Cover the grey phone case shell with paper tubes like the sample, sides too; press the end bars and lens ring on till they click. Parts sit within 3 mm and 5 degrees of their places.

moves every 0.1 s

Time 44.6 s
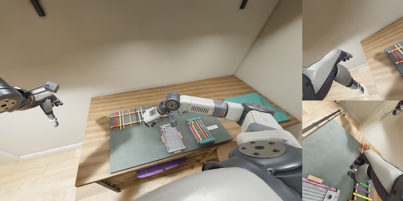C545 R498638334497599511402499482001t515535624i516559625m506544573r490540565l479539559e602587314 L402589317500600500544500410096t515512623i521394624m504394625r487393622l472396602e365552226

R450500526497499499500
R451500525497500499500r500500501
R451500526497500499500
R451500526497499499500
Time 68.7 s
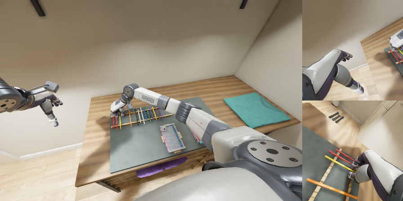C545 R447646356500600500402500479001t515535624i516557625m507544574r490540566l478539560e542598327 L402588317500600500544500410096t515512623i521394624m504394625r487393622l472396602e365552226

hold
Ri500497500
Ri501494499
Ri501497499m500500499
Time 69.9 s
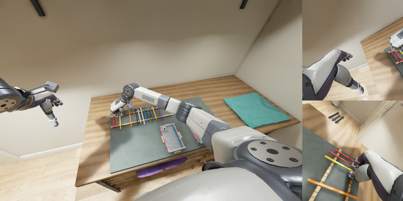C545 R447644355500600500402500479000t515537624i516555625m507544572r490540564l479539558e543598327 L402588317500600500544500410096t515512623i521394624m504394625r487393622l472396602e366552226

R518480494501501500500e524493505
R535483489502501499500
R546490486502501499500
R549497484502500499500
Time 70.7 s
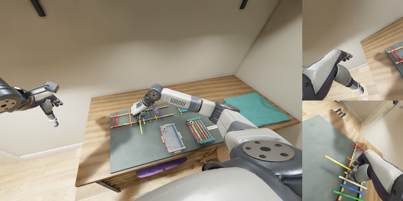C545 R483638345502600506402503482000t515537624i516555625m507544572r490540564l479539558e580595323 L402589317500600500544500410096t515512623i521394624m504394625r487393622l472396602e366552226

R550500485502500498500
R550500484502500498500
R550500484502501499500
R550501484502501499500
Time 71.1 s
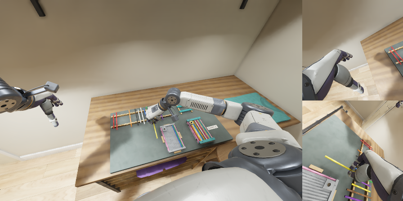C545 R503638339504599509402506483000t515537624i516555625m507544572r490540564l479539558e601587314 L402589317500600500544500410096t515512623i521394624m504394625r487393622l472396602e366552226

R549500485502501498500
R549500484
R548502485502500499500
R545504486502501499500
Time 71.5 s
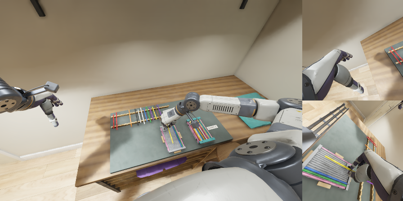C545 R524639333506599513402508484000t515537624i516555625m507544572r490540564l479539558e618570304 L402589317500600500544500410096t515512623i521394624m504394625r487393622l472396602e365552226

R532507490501501499500
R518509494500500499500
R507508498
R502504500
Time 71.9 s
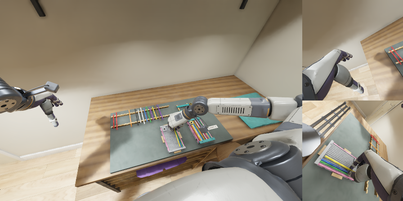C545 R533642330507599514402509485000t515537624i516555625m507544572r490540564l479539558e623561300 L402589317500600500544500410096t515512623i521394624m504394625r487393622l472396602e365552226

hold
hold
R500500501499497499500
R500500501498495499500
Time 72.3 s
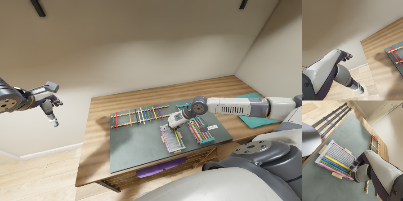C545 R533642331508599513402510482000t515537624i516555625m507544572r490540564l479539558e622562300 L402589317500600500544500410096t515512623i521394624m504394625r487393622l472396602e365552227

R500502501
R500503500
R500505499
R500506498
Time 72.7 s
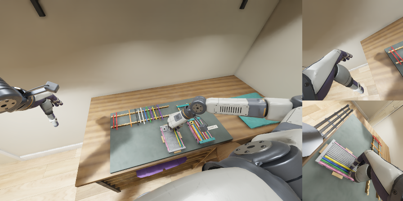C545 R533643330507599512402510480000t515537624i516555625m507544572r490540564l479539558e622563300 L402589317500600500544500410096t515512623i521394624m504394625r487393622l472396602e365552226

R501505498
R501502497t499501500
R501500498501500500500t500501500i500499500
Rt500499500i500501500
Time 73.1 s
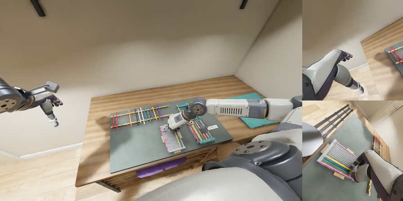C545 R534644330507599513402510480000t515537624i516556625m507544572r490540564l479539558e622563300 L402589317500600500544500410096t515512623i521394624m504394625r487393622l472396602e365552226

hold
Ri500501500
hold
hold
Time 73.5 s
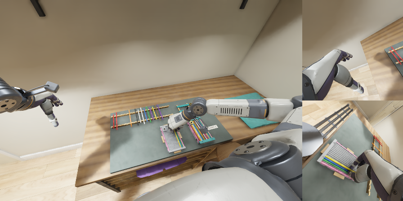C545 R534644329507599513402510480000t515536624i516557625m507544572r490540564l479539558e622563300 L402589317500600500544500410096t515512623i521394624m504394625r487393622l472396602e365552226

R499498500499499498500i500501500m500500501r500500501
R498496501498499496500l500500501
R496497503496498492500t500499500i499502500m500500502r500500502
R495499503495497489500l500500502
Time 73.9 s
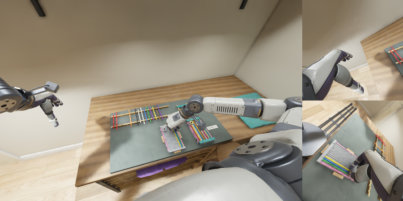C545 R533643330515598509404517477000t515536624i516558625m507544573r490540565l479539559e620567302 L402589317500600500544500410096t515512623i521394624m504394625r487393622l472396602e365552227

R495501503496497491500i500501500l500500501
R496503502497498494500
R498504501
R500503500
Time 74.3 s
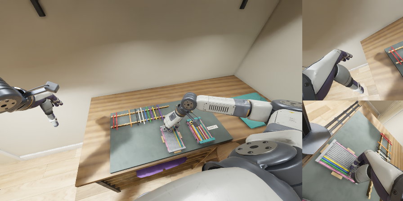C545 R532644331523597506406523474001t515535624i516558625m507544574r490540566l479539559e616574305 L402589317500600500544500410096t515512623i521394624m504394625r487393622l472396602e366552226

R502502500500500499500
R503502500
R504502501
R505502501
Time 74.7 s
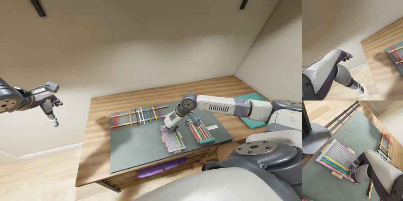C545 R532644331523597506406524474002t515535624i516560626m507544574r490540566l479539559e616574305 L402589317500600500544500410096t515512623i521394624m504394625r487393622l472396602e366552227

R506502501
R506502501
Ri500496499
Ri500494499
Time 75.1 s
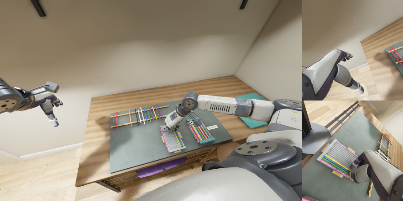C545 R533644331523597506406524474003t515535624i515563626m507544574r490540566l479539559e617573305 L402589317500600500544500410096t515512623i521394624m504394625r487393622l472396602e366552227

R504500501
R504498501500500500500i501492498
R503497500499500503500i501491498
R501497499498500508500i500499499
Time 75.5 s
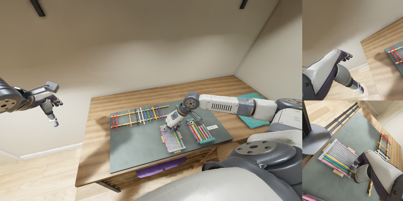C545 R534643331520598505406520474000t515535624i516555625m507544574r490540566l479539559e617571304 L402589317500600500544500410096t515512623i521394624m504394625r487393622l472396602e365552226

R502496498497500512500i499502500
R502496498497500514500i499503501
R502496499497500512500
R502498499498500509500
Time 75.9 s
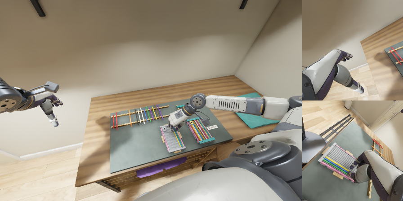C545 R534642330504600501404504474001t515535624i516558626m507544574r490540566l479539559e621565301 L402589317500600500544500410096t515512623i521394624m504394625r487393622l472396602e365552227

R501499500
hold
hold
hold
R498495505
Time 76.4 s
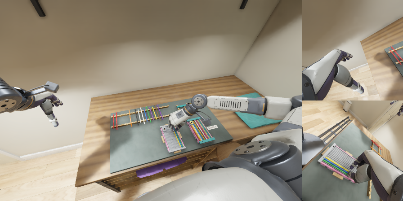C545 R534641330500600500404500474001t515535624i516558626m507544574r490540566l479539559e622564300 L402589317500600500544500410096t515512623i521394624m504394625r487393622l472396602e366552226

R495491512
R488492525500501500500
R482496538500502500500e481529518
R478499546500502500500e474532524
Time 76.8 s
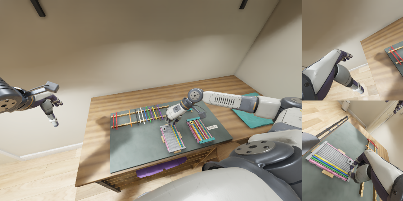C545 R529638340500600500403500475001t515535624i516558626m507544574r490540566l479539559e617571305 L402589317500600500544500410096t515512623i521394624m504394625r487393622l472396602e365552227

R476500549500502500500e469531526
R477500548500502500500e466529525
R477499548500502500500
R478502546500502500500
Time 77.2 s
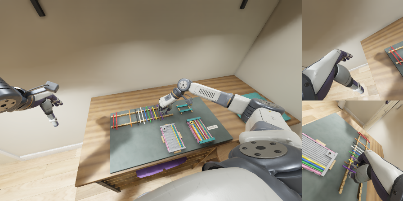C545 R519638360500600499403500478001t515535624i516558626m507544574r490540566l479539559e603583315 L402588317500600500544500410096t515512623i521394624m504394625r487393622l472396602e365552226

R479504543501502500500
R485509531
R493511516501501499500
R498508505
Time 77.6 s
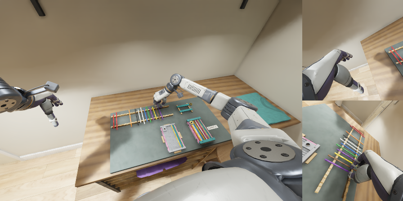C545 R513641373500600499402500479001t515535624i516558626m507544574r490540566l479539559e590588322 L402589317500600500544500410096t515512623i521394624m504394625r487393622l472396602e366552226

R500503501
hold
hold
R500506500
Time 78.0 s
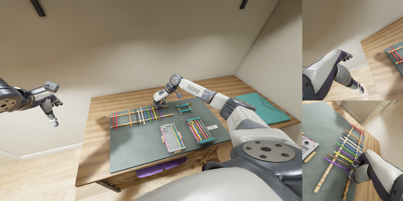C545 R512642374500600500402500480001t515535624i516558626m507544574r490540566l479539559e590588322 L402588317500600500544500410096t515512623i521394624m504394625r487393622l472396602e365552226

R500510499
R500510499
R500507500
R500504501i500501500
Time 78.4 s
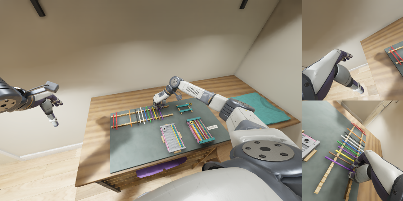C545 R512646373500600500402500480001t515535624i516558626m507544574r490540566l479539559e589590322 L402588317500600500544500410096t515512623i521394624m504394625r487393622l472396602e365552226

R500502500
R500501500
Rt500504500i500496500
hold
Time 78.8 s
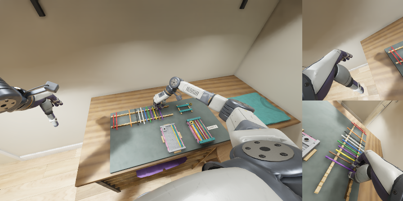C545 R512646374500600500402500480000t515535624i516557625m507544574r490540566l479539559e589590322 L402588317500600500544500410096t515512623i521394624m504394625r487393622l472396602e365552226

Ri501495500
Rt500501500i500498499
Ri500497499m500500499r500500499l500500499
Ri500498499r500500498
